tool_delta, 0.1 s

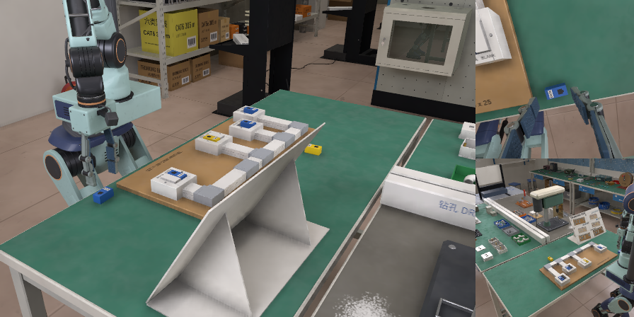R -335 531 977, 0 100 0, -48 0 -88, 64. Base. Camera 613, 1 45 89, 100 -2 0

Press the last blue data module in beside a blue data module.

R500499500500500500500 B500500500
